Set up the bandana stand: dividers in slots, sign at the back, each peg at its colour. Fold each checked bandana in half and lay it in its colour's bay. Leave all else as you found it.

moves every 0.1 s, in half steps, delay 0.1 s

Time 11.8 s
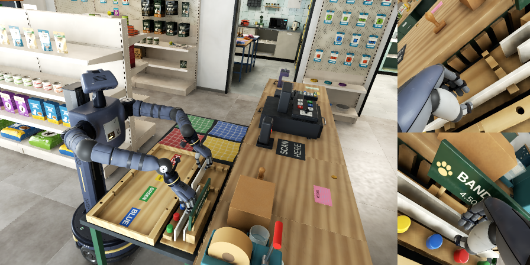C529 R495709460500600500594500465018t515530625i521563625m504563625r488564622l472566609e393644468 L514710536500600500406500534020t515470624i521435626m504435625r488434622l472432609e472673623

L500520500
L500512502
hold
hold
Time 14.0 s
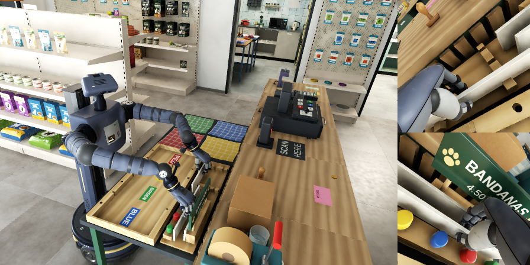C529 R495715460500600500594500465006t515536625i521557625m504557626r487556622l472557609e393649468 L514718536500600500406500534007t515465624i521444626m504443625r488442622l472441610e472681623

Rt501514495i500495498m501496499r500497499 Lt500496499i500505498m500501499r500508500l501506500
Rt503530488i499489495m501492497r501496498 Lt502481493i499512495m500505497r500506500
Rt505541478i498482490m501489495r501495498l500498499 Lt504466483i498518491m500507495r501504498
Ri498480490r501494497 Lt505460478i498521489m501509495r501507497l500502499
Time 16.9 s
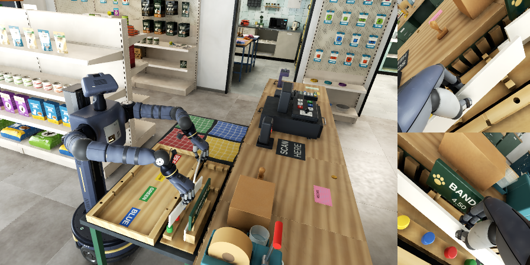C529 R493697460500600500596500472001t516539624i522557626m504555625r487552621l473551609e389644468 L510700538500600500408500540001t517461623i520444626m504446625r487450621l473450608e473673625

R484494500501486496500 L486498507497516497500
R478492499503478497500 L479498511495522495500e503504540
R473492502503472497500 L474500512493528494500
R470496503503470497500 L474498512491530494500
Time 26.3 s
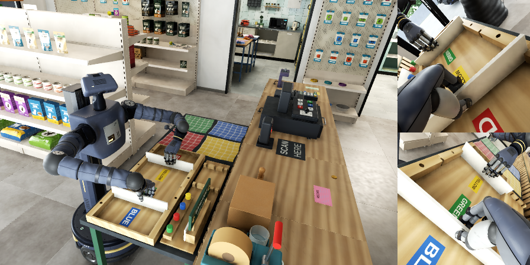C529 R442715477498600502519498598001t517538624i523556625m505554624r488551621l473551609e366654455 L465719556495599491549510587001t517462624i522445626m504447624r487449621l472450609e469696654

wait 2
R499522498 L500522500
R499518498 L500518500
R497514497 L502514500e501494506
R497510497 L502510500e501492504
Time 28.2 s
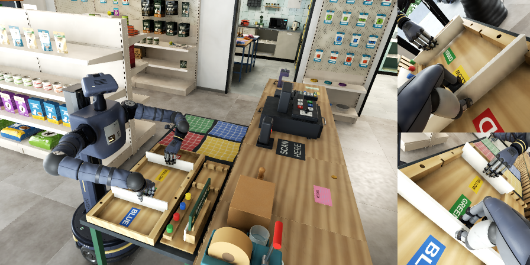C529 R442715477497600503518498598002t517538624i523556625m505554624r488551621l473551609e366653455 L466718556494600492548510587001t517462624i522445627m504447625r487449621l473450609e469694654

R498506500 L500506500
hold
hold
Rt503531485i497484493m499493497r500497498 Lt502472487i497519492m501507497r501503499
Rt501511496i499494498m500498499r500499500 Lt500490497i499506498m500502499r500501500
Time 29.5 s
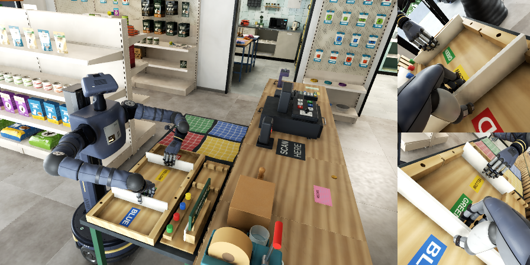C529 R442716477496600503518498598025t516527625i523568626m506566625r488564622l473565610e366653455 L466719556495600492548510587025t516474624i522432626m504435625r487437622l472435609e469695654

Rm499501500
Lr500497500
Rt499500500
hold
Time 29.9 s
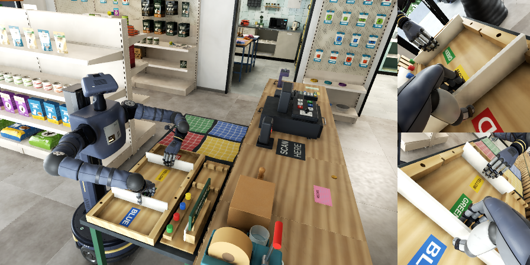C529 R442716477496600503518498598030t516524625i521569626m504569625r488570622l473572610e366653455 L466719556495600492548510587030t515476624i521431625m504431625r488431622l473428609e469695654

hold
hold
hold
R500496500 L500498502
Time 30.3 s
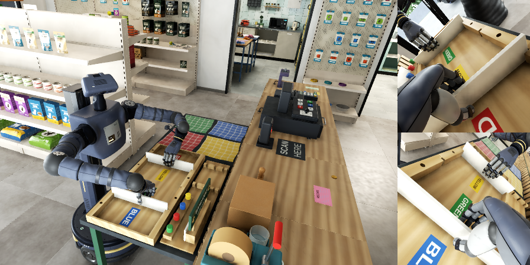C529 R442716477496600503518498598030t515524625i521569626m504569625r488570622l473572610e366653455 L466719556495600492548510587030t515476624i521431625m504431625r488430622l473428609e469694654

R500486500e498486500 L500486502e500486500
R500470500e498470500 L500470500e500470498
R498456501e498458500 L498456500e500458498
R498448501e498452501 L498448500e502452499
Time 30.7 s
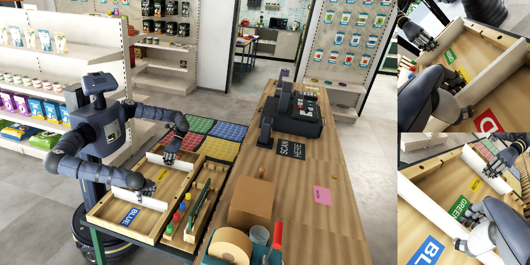C529 R442712477496600503518498598030t515524625i521569626m504569625r488570622l473572610e366650455 L466716556494600492548510587030t515476624i521431625m504431625r488430622l473428609e469691654

R500452500e500456502 L500450500e502454499
R500462500e500464500 L500462500e500462498
R500466500e500464498 L500466500e498466500
R500458500e500458500 L500458500e500458500
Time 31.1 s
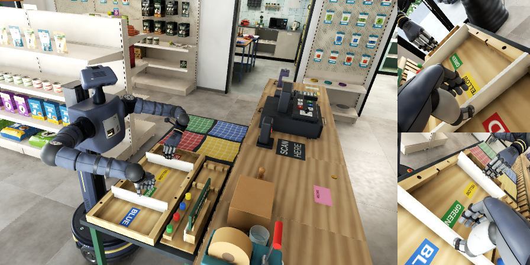C529 R442702477497600503518498598030t515524625i521569626m504569625r488570622l473572610e366641455 L466706556495600492548510587030t515476624i521431625m504431625r488430622l473428609e469682654

R500458500e500458500 L500458502e500458500
R500458500e500458500 L500460502e500458500
R500458500e500458500 L500460500e500458500
R500464500e500460500 L500462500e500460500
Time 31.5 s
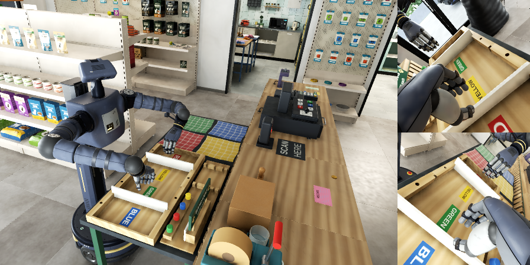C529 R442694477496600503518498598030t515524625i521569626m504569625r488570622l473572610e366632455 L465697556495600492548510587030t515476624i521431625m504431625r488430622l473428609e469673654

R500476500e500466498 L500476500e498468500
hold
L500500500
hold
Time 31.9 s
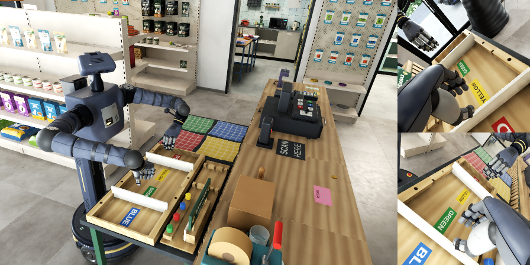C529 R442688477497600503518498598030t515524625i521569626m504569625r488570622l473572610e366626455 L465692556495600492548510587030t515476624i521431625m504431625r488430622l473428609e469667654

R500498500
hold
hold
R498498500498502500500
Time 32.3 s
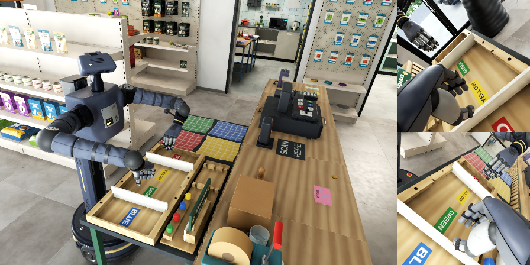C529 R442688477496600503518498598030t515524625i521569626m504569625r488570622l473572610e366626455 L466692556494600492548510587030t515476624i521431625m504431625r488430622l473428609e469667654

R497496495498504501500
R495494488495506503500
R490492483493508504500
R486492480491512504500
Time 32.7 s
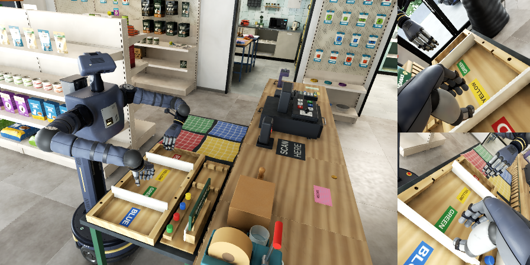C529 R441688475496600501521500598030t515524625i521569626m504569625r488570622l473572610e365625454 L466692556494600492548510587030t515476624i521431625m504431625r488430622l473428609e469667654

R483488475486516505500
R480486471486518507500
R477484466484522507500
R476484462484526507500e469480503
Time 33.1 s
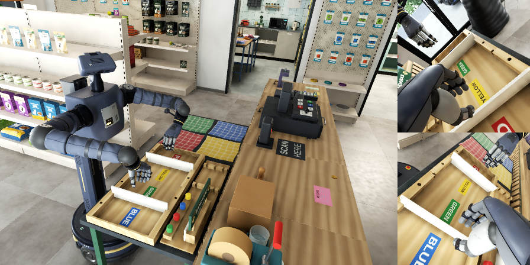C529 R438686470491599493531510595030t515524625i521569626m504569625r488570622l473572610e361623454 L466692556494600492548510587030t515476624i521431625m504431625r488430622l473428609e469667654

R472482461482528506500e464480504
R469480458482532506500e460480505
R467478457481536504500
R465478457481538504500
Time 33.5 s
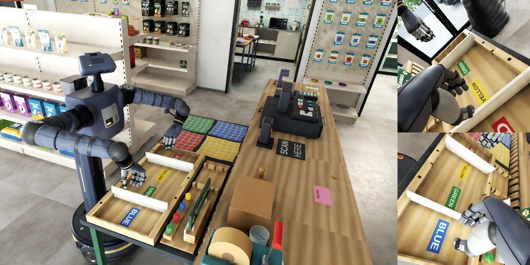C529 R432682461484597483549523584030t515524625i521569626m504569625r488570622l473572610e353619455 L466692556494600492548510587030t515476624i521431625m504431625r488430622l473428609e469667654

R463478456481540502500
R463480456484542500500e448496504
R465482459484544496500e447496506
R466482461485546494500e449500506
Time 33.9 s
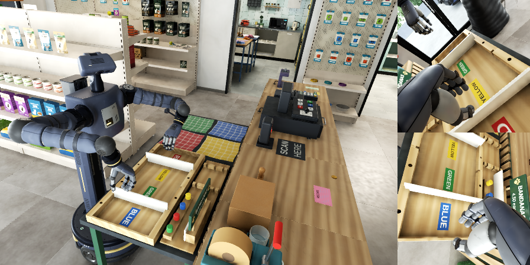C529 R424677451477594476571533562030t515524625i521569626m504569625r488570622l473572610e342618455 L466692556494600492548510587030t515476624i521431625m504431625r488430622l473428609e469667654

R467482464488548491500e447508506
R472484469488548489500e447514506
R478488472489548485500e450520505
R483488477492548482500e454524504
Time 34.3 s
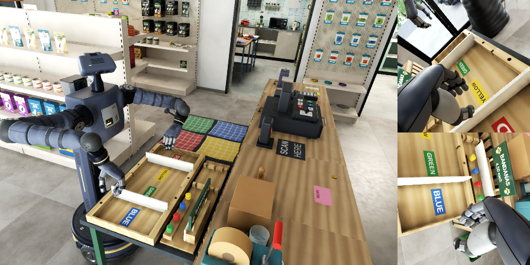C529 R417674443475594475590532530030t515524625i521569626m504569625r488570622l473572610e330619456 L465692556494600492548510587030t515476624i521431625m504431625r488430622l473428609e469667654

R490488483495546478500e456528504
R497488487498544475500e462532503
R504488491500542473500e469538501
R510490492503540472500e476542498
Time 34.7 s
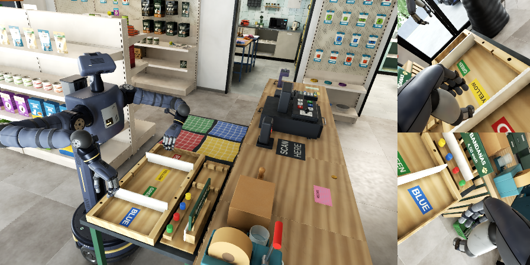C529 R415671439482596479598517496030t515524625i521569626m504569625r488570622l473572610e321626457 L465692556494600492548510587030t515476624i521431625m504431625r488430622l473428609e469667654

R512498491506534473500e485554494
R513510487514528477500e492562492
R518524484520522484500e507570487 L500500500
R526532486521518489500e524572485
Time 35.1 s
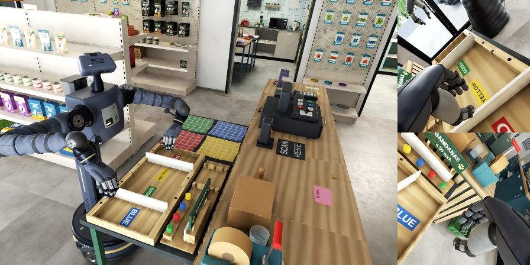C529 R418671437497599488596499471030t515524625i521569626m504569625r488570622l473572610e317637456 L465692556494600492548510587030t515476624i521431625m504431625r488430622l473428609e469667654

R536536494520514492500e534570485 Le500502500
R546530505520508494500e545560484
R556522513518504494500e555552486
R563520521515502497500e560542488
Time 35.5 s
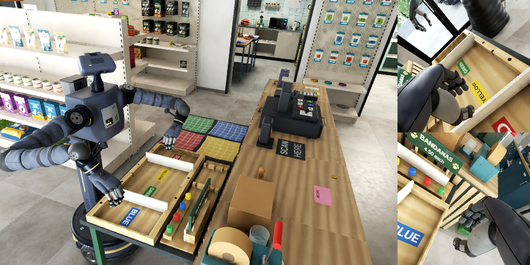C529 R425678436503600503592498461030t515524625i521569626m504569625r488570622l473572610e324651453 L466692556495600492548510587030t515476624i521431625m504431625r488430622l473428609e469667654

R568512526511500498500e568534489
R571502531509498498500e568520491
R570498535e569512494
R567490536502498500500e571504496
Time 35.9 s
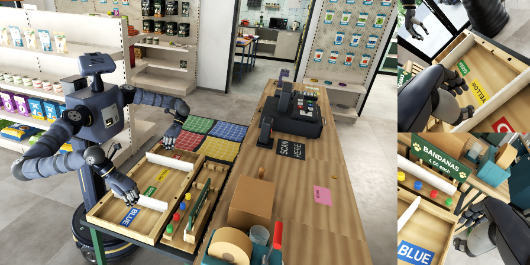C529 R439681442505599513592501461030t515524625i521569626m504569625r488570622l473572610e339659451 L466692556495600492548510587030t515476624i521431625m504431625r488430622l473428609e469668654

R565484538500496502500e570494498
R563478537498496501500e568484500
R557476536495496503500e561482502
R551474535493496503500e561476504
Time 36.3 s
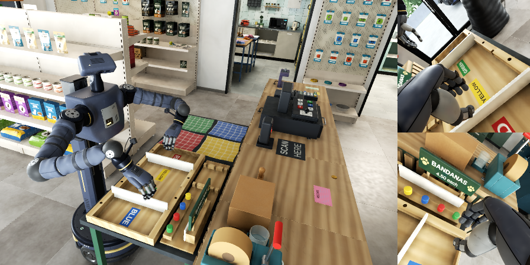C529 R454678450503599513593502463030t515524625i521569626m504569625r488570622l473572610e354658450 L466692556495600492548510587030t515476624i521431625m504431625r488430622l473428609e469668654

R548472532493496503500e550476506
R541472528494498501500e546476507
R535472525492498500500e541476508
R529474523491500502500e537472507
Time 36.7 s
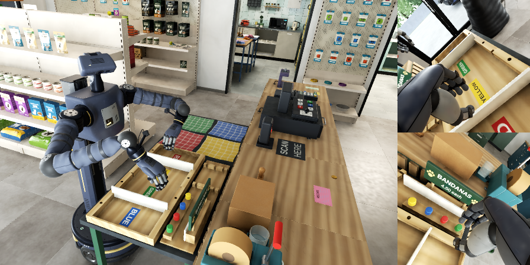C529 R464672456501600509594502466030t515524625i521569626m504569625r488570622l473572610e366653452 L466692556495600492548510587030t515476624i521431625m504431625r488430622l473428609e469667654

R526476521491500502500e531474507
R523478516492500500500e525480506
R518480512494500501500e519480507 Le500496502
R510486511496500501500e511484505
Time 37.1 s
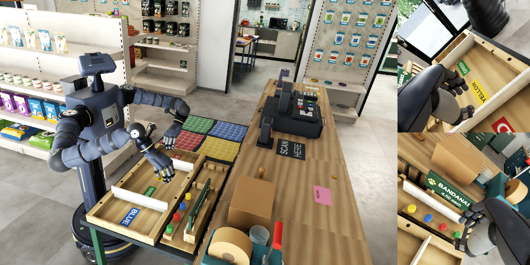C529 R470667460500600502594501466030t515524625i521569626m504569625r488570622l473572610e372647453 L466692556495600492548510587030t515476624i521431625m504431625r488430622l473428609e469667654

R507490506 Le501496502
R505492503498500500500
hold
R500502502
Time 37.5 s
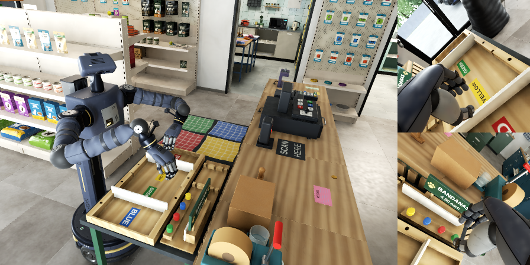C529 R472665462500600500594500466030t515524625i521569626m504569625r488570622l473572610e375644454 L466692556495600492548510587030t515476624i521431625m504431625r488430622l473428609e469667654

hold
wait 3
Rt500496501i500506501m500502501r500499500
Rt500485502i501517502m500512502r501487493l501494498
Rt500473501i502527501m501525502r502474476l505476488
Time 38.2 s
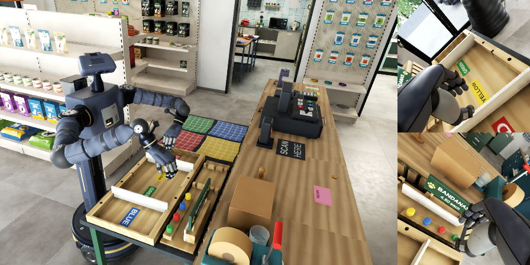C529 R472665462500600500594500466031t515524625i521570626m504569626r488570622l473572610e375644454 L466692556495600492548510587030t515476624i521431625m504431625r488430622l473428609e469667654

Rt500469497i502526498m502531499r502472455l507467469
Rt501478496i502519496m502525498r503484458l504476457
Rr501497471l503491467
Rt500496499r500500491
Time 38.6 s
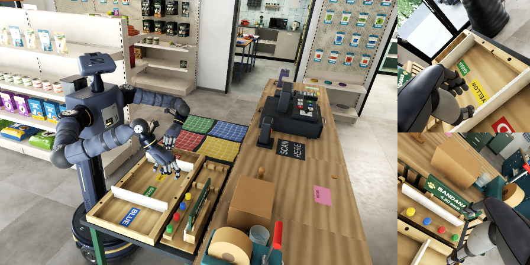C529 R472665462500600500594500466093t515492624i523599626m506601626r491539579l479538579e375644454 L466692556495600492548510587030t515476624i521431625m504431625r488430622l473428609e469667654

Rr500500498
Rr500500498l500500498
Rl500500498
Lt500504501i500495502m501497501r500501500
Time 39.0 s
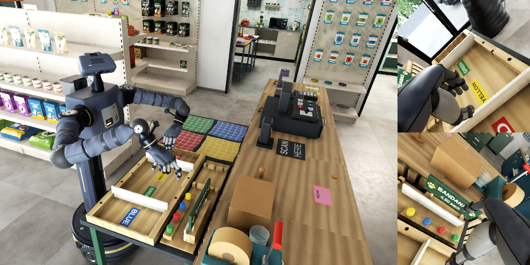C529 R472665462500600500594500466096t515488623i524601626m506606626r491540568l479538562e375644454 L466692556495600492548510587030t515476624i521431625m504431625r488430622l473428609e469667654

Rl500500498 Lt500515502i501485502m501488502r500513493l501505499
Lt500527501i502473501m501475502r501526476l504521489
Rl500501499 Lt500530499i502473499m502469500r502528456l507533468
Lt500522497i502482498m502475498r501516458l505526459
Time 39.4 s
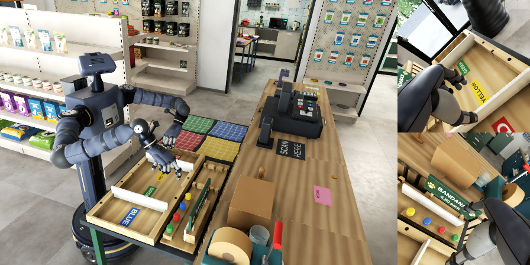C529 R472665462500600500594500466096t515488623i524601626m506606626r491540567l479538560e375644454 L466692556495600492548510587069t515496626i522409627m505413627r490451605l476444603e469667654

Li501490497r500504474l501509466
Lr501499488l500500481
hold
Rt500504501i500499500m500496500 Lt500496501i500502500m500504500r501499496l501500497
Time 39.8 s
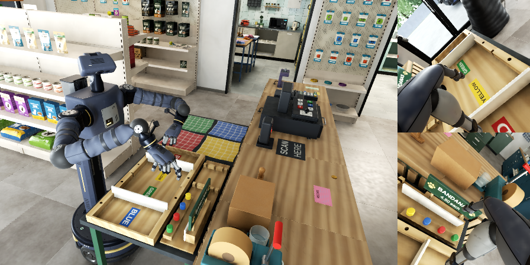C529 R472665462500600500594500466096t515488623i524601626m506606626r491540567l479539560e375644454 L466692556495600492548510587096t515512623i523398626m506394625r489460569l478461562e469667654

R502500500t500511502i500491500m500488500 L504500501500498500500t500489501i500509500m500512500
R504500499t500511501 L508500502500492500500t500487501m500512500
R509502498t500513500m500489499 L514500503502486500500t500488500i501505498m500512500
R511504496t500510500i500494499m500489500 L519500505502480500500t500489500i501507499m500512500
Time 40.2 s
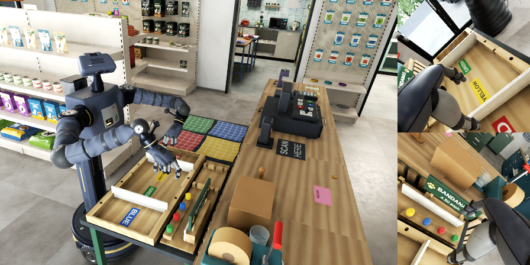C529 R472665462500600500594500466080t515499625i524592626m506595626r491540567l479539560e375644454 L467692556495600492544510589078t515500625i523408626m506405625r490460566l479461560e469667655

R515504497t500511500i500491499m500488500 L526500504502474500500t500488500i500511500m500512500
R519504496t500512500i500490499m500488500 L530500505500468500500t500487500i500512500m500512500
R521504497t500510500i500489500m500488500 L530500505500468500500t500489500i500512500m500512500
R521504497t500509500i500495500m500495500 L530502505502468500500t500491500i500512500m500512500
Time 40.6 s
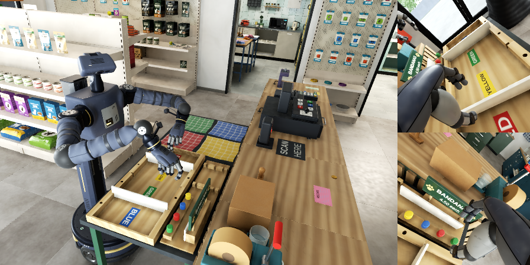C529 R476666461500600500594500466053t515513625i524582625m506580625r491540567l479539560e378644455 L472692557496600492526509596050t515485625i524420625m506420625r490460566l479461560e468666658

R521504497t500502500i500495500m500496500 L532502505502468500500t500491500i500512500m500511500
R522504495t500503500i500497500 L532500505502468500500t500491500i500506500m500505500
R520504494t500503499i500497500m500496499r499501499l500500499 L532500505502468500500t500497500i500505500m500504500
R520504494t501515497i499492499m500491498r500500497l500500498 L532500505500466500500i500501500m500501500
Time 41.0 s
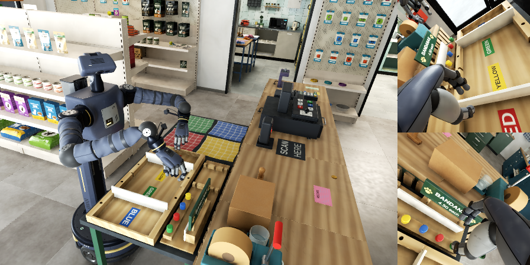C529 R480667460500600500594500466042t515518625i523575625m506575625r491540567l479539560e382644457 L479692558497600493502507600028t515475625i524432626m506432625r490460566l479461560e468665661

R522504495t500505500i500498500m500498500r500500499l500500499 L532500505500466500500t500493498i499506499m500505499r500500499l500500499
R521504497t500497501i500501500m500503501 L530500505502468500500t500498500i500501500m500501500r499500500
R521504497r500500501l500500501 L532500505502468500500t500493498i500504499m500503499r500500499
R522504495 L532500505502468500500t500502500i500498500m500498500r500500501
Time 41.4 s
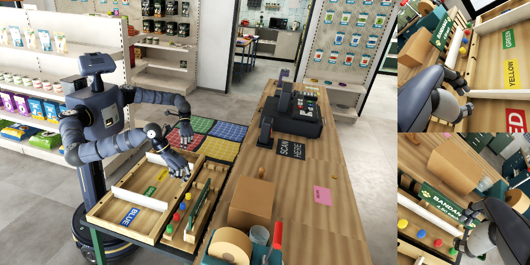C529 R485668459500600500594500466035t515523624i523573625m506573625r490540565l479539559e386645459 L486692559498600493478506597021t515471624i523435625m506435625r490460566l479461559e467664662

R522504495 L532500505502468500500i500498500
R519504496 L532502503502468500500t500503501
R519504496 L530502503502468500500
R520504494 L530500505500468500500
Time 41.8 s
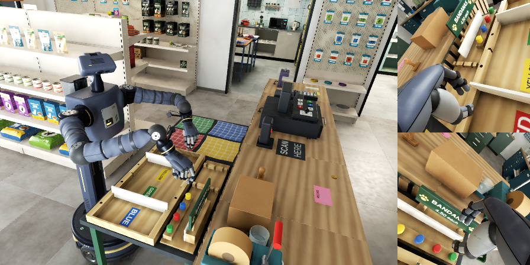C529 R489669458500600500594500466039t515520625i523574625m506574625r490540566l478539559e390645461 L493693560499600494455505589024t515473624i524434625m506433625r490460566l479461559e468663662

R522504495 L530500505500468500500e503490495
R522504495 L532502505502468500500
R521504497 L532500505502468500500
R522504495 L532500505502468500500
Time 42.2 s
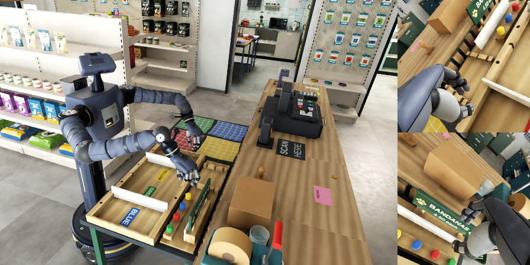C529 R494670457500600500594500466039t515520625i523574625m506574625r490540566l478539559e394644464 L500693561500600494435504576024t515473624i524434625m506433625r490460566l479461559e468662661

R521504497 L532500505502466500500
R519504496 L532502505502466500500
R519504496 L530502503502468500500
R522504495 L530500503502468500500
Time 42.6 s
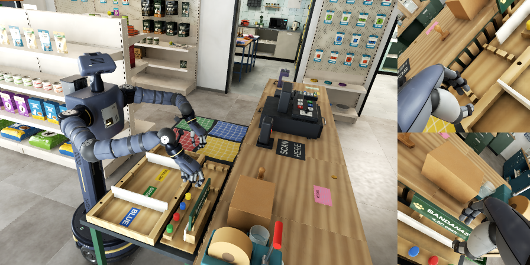C529 R498671456500600500594500466039t515520625i523574625m506574625r490540566l478539559e398644467 L506693563500600495419503558024t515473624i524434625m506433625r490460566l479461559e469661658

R522504495 L532500505502468500500
R520504494 L532500505502468500500
R519504496 L532500505502468500500
R519506496 L532500505502468500500
